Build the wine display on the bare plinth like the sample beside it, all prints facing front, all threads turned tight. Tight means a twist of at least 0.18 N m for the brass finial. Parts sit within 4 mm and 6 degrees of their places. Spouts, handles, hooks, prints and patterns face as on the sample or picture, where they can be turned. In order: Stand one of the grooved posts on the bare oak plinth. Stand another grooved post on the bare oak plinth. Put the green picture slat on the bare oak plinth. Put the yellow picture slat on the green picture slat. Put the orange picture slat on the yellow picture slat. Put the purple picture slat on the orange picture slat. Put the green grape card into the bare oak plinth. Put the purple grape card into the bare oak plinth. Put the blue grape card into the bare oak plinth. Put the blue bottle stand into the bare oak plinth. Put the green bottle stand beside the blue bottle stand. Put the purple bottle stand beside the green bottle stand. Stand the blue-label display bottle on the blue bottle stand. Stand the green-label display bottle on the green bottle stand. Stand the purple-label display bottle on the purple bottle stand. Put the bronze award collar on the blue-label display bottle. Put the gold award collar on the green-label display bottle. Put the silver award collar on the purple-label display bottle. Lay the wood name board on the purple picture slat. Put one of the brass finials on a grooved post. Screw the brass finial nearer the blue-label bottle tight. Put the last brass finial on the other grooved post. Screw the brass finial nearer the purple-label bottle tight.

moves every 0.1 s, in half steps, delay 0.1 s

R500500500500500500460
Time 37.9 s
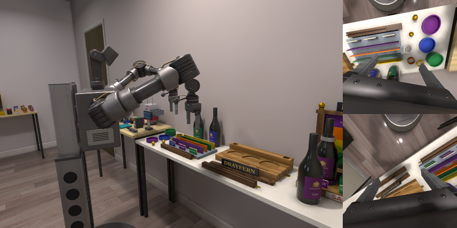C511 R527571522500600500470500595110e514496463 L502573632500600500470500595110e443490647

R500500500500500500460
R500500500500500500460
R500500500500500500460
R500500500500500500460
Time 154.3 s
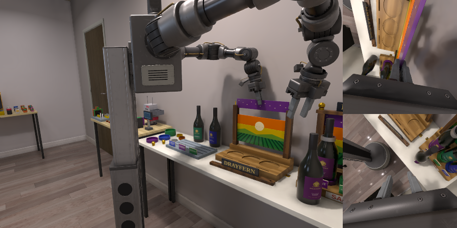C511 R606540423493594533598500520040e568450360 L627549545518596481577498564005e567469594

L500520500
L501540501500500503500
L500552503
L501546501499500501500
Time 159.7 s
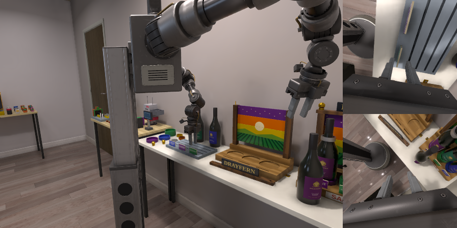C511 R606540423493594533598500520040e568450360 L531615571500600500577500563031e526510624

L500544497
L499552499
L500546500
L499534499
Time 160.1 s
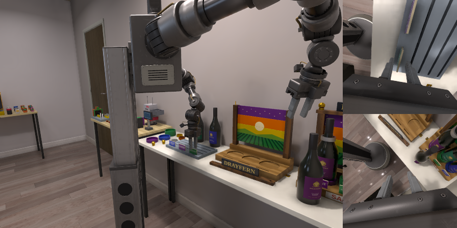C511 R606540423493594533598500520040e568450360 L531625570500600500577501563031e526516621

L500516500
hold
hold
hold
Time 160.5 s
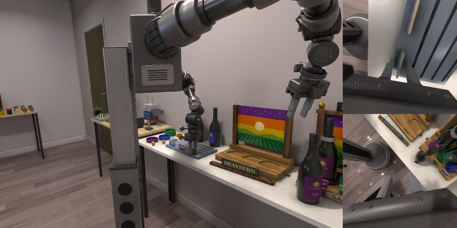C511 R606540423493594533598500520040e568450360 L531627570500600500577500563031e526517620

L500500500500500500495
hold
hold
L500500500500500500495
hold
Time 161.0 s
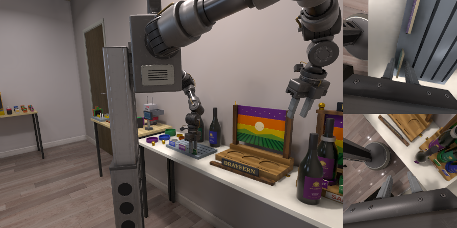C511 R606540423493594533598500520040e568450360 L532627570500600500577500563021e526517620

L500498500500500500495
hold
L500500500500500500495
hold
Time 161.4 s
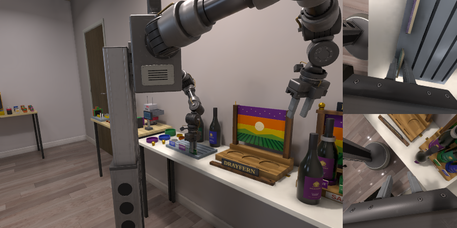C511 R606540423493594533598500520040e568450360 L532627570500600499577501563011e526517620

L500500500500500500497
hold
L500500500500500500497
hold
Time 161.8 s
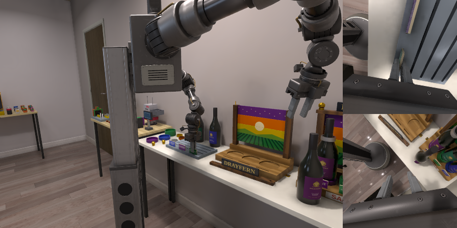C511 R606540423493594533598500520040e568450360 L532627570500600499577501563004e526517620

hold
L500488500
L500466500
L501440499500500500505e512466514
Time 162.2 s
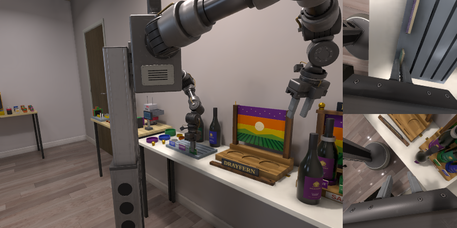C511 R606540423493594533598500520040e568450360 L532622570500600499577500563004e526515621

L507420493
L524424481
L549446466501500499500
L569472450503500497500
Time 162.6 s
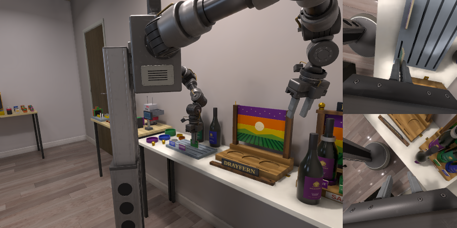C511 R605540423493594533598500520040e568450360 L538609565501600500577500563004e532508621

L585490437501500496500
L592498432503500494500
L593500431503500494500e576504423
L593500431503500494500e570502420
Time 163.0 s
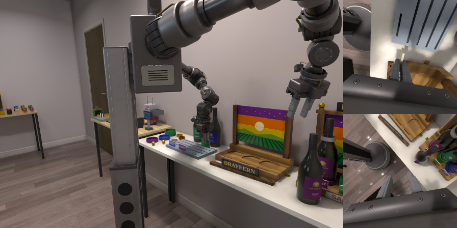C511 R606540423493594533598500520040e568450360 L557609551504600501577496563004e548510607

L592500432501500496500e562500423
L592502432500500494500e553502424
L592500432501500493500
L593500431501500493500
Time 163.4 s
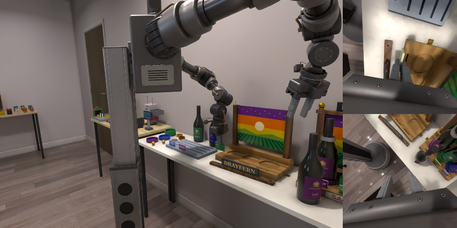C511 R606540423493594533598500520040e568450360 L574609539508600502577493563004e560510590

L592500432503500494500
L587502437503500494500
L580506441
L562516454500500494500
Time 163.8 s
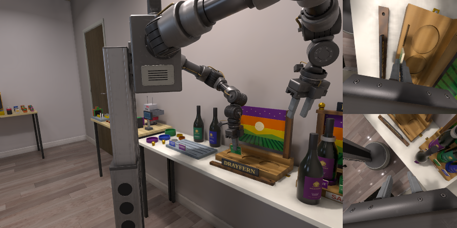C511 R606540423493594533598500520040e568450360 L592610525510599503577490563004e567510573

L537530472
L517538488e499516469
L506536497
L500524500
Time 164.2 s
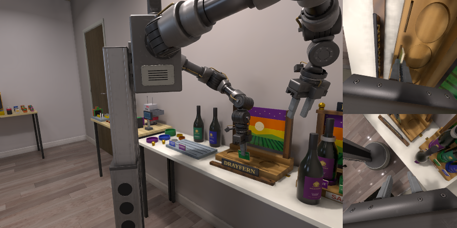C511 R606540423493594533598500520040e568450360 L597617521512599503577488563004e567513565

hold
hold
hold
hold
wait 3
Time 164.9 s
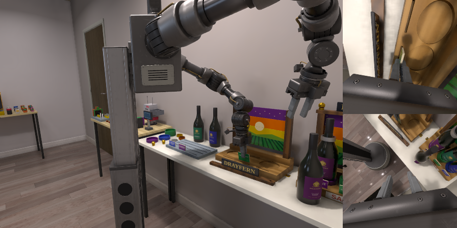C511 R606540423493594533598500520040e568450360 L597618521512599503577488563004e567514565

L500508500
L500514500501500499500
L499514501
L499508501
L497506500
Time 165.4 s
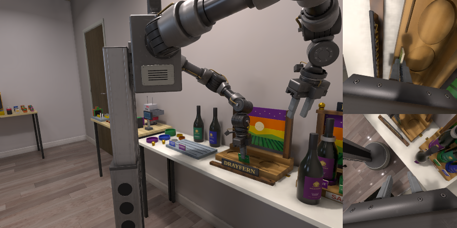C511 R606540423493594533598500520040e568450360 L597620521513599504577487563004e566516564

L497504500
L497504500499500501500
L496506502497500506500
L501506501497500511500
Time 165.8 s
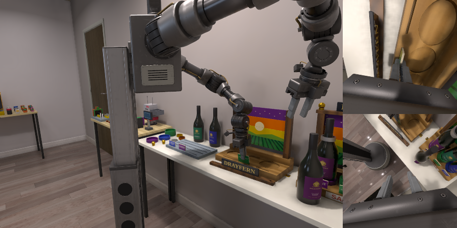C511 R606540423493594533598500520040e568450360 L597621521512599503577488563004e566516564

L501508501496500516500
L504508501496500516500
L504508501496500513500
L501508499500500503500
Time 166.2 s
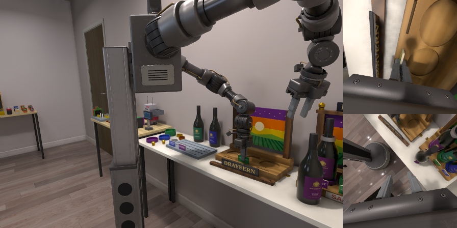C511 R606540423493594533598500520040e568450360 L597622521502600501577498563004e566517560

L497506497504500496500
L496504499
L499504499
hold
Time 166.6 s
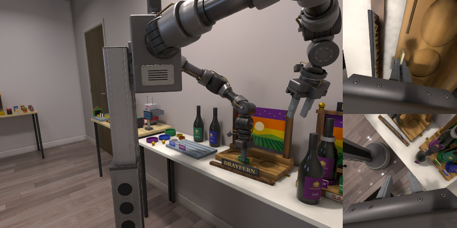C511 R606540423493594533598500520040e568450360 L597624521503600502577496563004e566518559

hold
hold
L499502499500500500526
hold
hold
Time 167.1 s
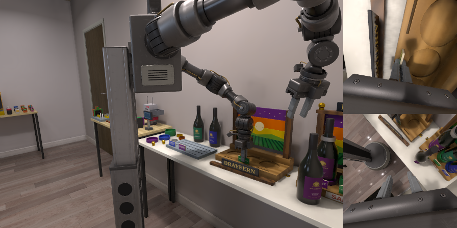C511 R606540423493594533598500520040e568450360 L597624521503600503577496563021e566518559

hold
hold
hold
hold
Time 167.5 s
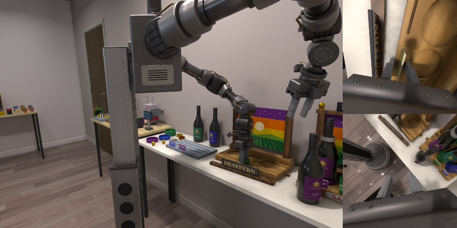C511 R606540423493594533598500520040e568450360 L597624521503600503577496563030e566518559

hold
L500490500
L500474500
L495456506
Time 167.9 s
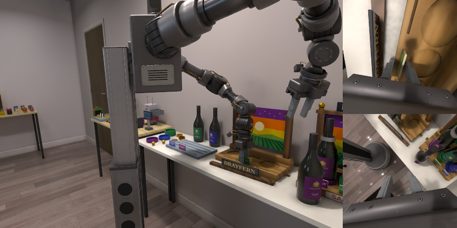C511 R606540423493594533598500520040e568450360 L597622521503600502577496563030e566517560

L485442513
L464450529
L441470551499500501500e488480582
L420490567
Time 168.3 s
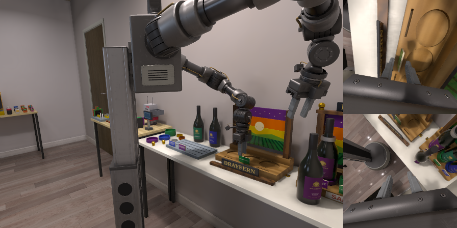C511 R606540423493594534598500520040e568450360 L590612526503600502577496563030e566511573

L414496573
L411498573
L413498572500500503500
L413496572
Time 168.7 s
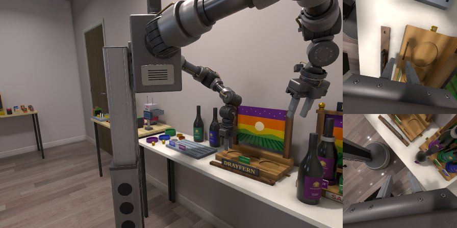C511 R606540423493594533598500520040e568450360 L575611540503600502577497563030e558511592

L413496572499500501500e449490583
L411498573497500503500
L414498573
L414498573
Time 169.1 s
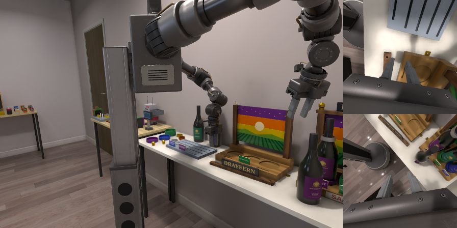C511 R606540423493594533598500520040e568450360 L557611555501600501577498563030e546510609

L414496570
L413496572
L413496572499500501500
L413498572
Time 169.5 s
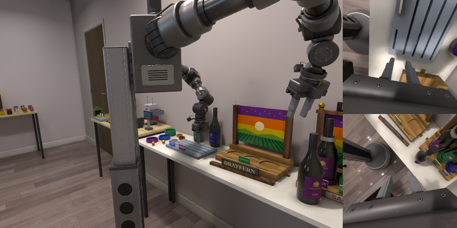C511 R606540423493594533598500520040e568450360 L539610570501600501577499563030e528507625

L413498572499500501500e405466559
L417498570
L420500567499500501500
L435510554
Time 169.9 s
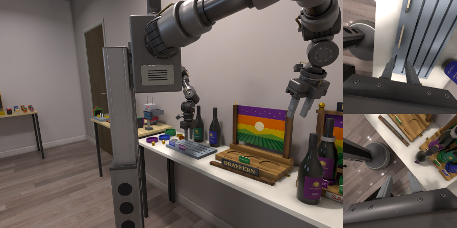C511 R606540423493594533598500520040e568450360 L520610587500600500577500563030e508500636

L463526531
L486528512
L497516503
hold
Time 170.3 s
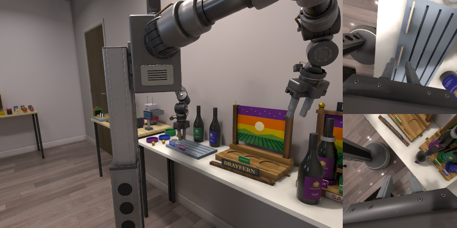C511 R605540423493594533598500520040e568450360 L514614591500600499577501563030e503500637

hold
hold
hold
hold
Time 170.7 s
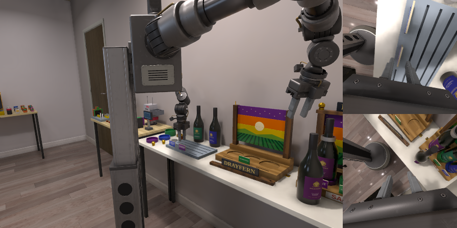C511 R605540423493594533598500520040e568450360 L514614591500600500577501563030e503500637

hold
L501514499
L501530499
L499546499
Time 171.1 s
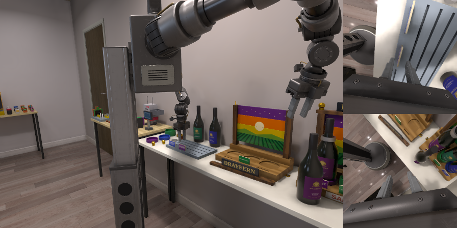C511 R606540423493594533598500520040e568450360 L515617591500600500577501563030e504502636

L500552500
L500546500
L500534500
L500518500
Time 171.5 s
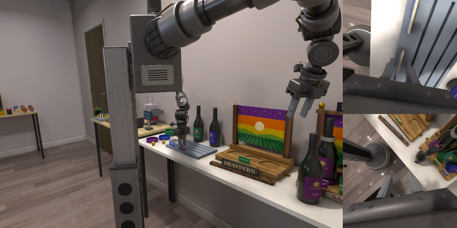C511 R606540423493594533598500520040e568450360 L515626591500600499577501563030e506508633

hold
hold
hold
L500500500501500499495
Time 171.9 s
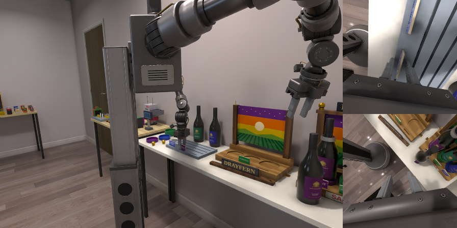C511 R606540423493594533598500520040e568450360 L515627591500600499577501563030e506509633

hold
hold
L501498499500500500495
hold
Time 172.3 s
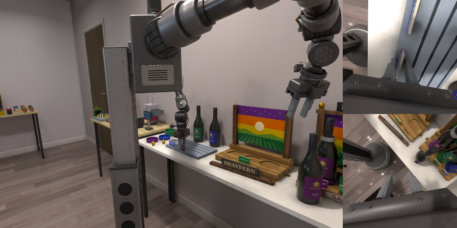C511 R606540423493594533598500520040e568450360 L515627591500600500577500563020e506509633

L500500500500500500495
hold
L500500500500500500495
hold
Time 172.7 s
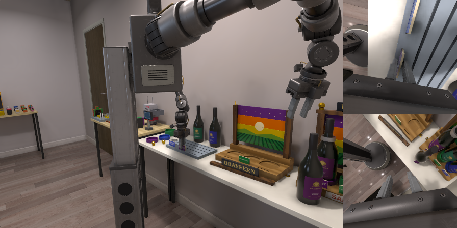C511 R606540423493594533598500520040e568450360 L515627591500600500577500563010e506509633

L500500500500500500497
hold
L500500500500500500497
hold
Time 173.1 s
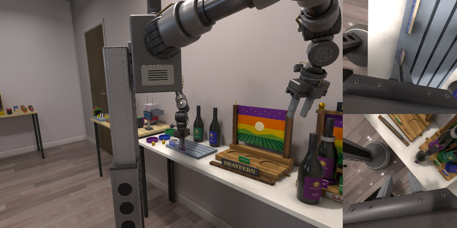C511 R606540423493594533598500520040e568450360 L515627591500600500577500563004e506509633

hold
L500490500500500500505
L500470500
L501446499e496464516
L506424497
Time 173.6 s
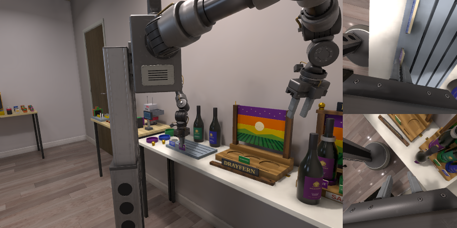C511 R606540423493594533598500520040e568450360 L515623591500600500577500563004e505505635

L519424488500498500500
L539442479501494499500
L563466466503492497500
L584486455501490496500
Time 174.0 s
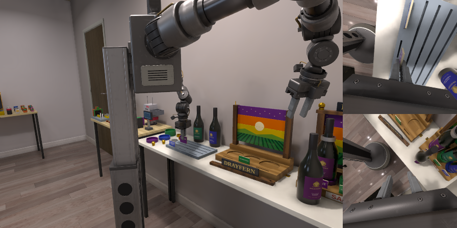C511 R605540423493594533598500520040e568450360 L522609586502600501575498566004e509500636

L593498451503490494500
L596502451503488494500e591522454
L595502449504488493500e591520448
L595502449504488493500e585518445
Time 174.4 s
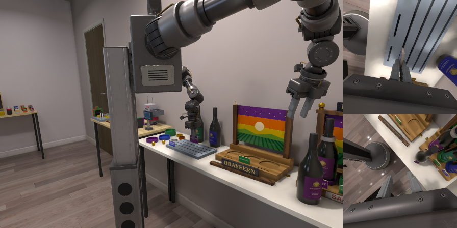C511 R606540423493594533598500520040e568450360 L542609576506600503569494572004e527504626

L593502448503490494500e578516444
L592500449503490494500e572514441
L584500455503490494500e562510446
L561500467501492496500e544506459
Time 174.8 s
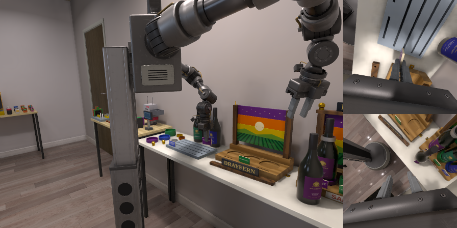C511 R606540423493594533598500520040e568450360 L559609567510599505564490576004e542507614

L538500481501496496500e526502475
L517500491
hold
hold
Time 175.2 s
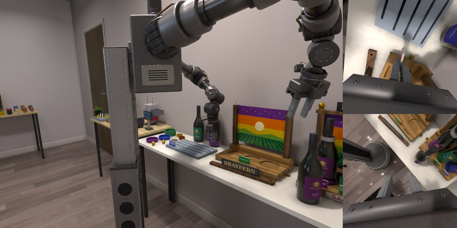C511 R606540423493594533598500520040e568450360 L566609563511599506562488578004e546508611

L499500501
hold
B500500499
B500500489
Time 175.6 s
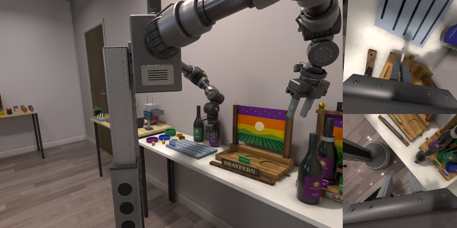C511 R606540423493594533598500520040e568450360 L566609563511599506562488578004e545508611

B500500472
R498500496 B500500454
L501498496 B500500445
L501498493 B500500444
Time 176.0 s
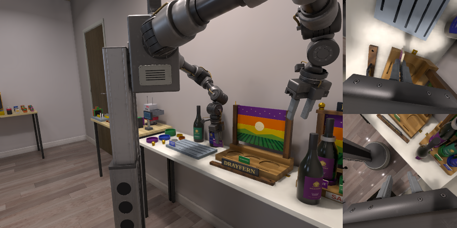C511 R598540408497594534600500508040e553450350 L574609552512599504570488570004e560508602

B500500454
L500500503 B500500470
hold
R502498510 L499502507
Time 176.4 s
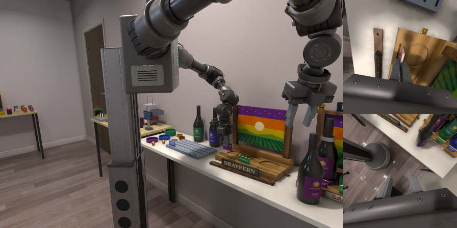C511 R590540395500594534600500499040e539450342 L580609541512599504577488563004e571508592

hold
L499500501
hold
hold
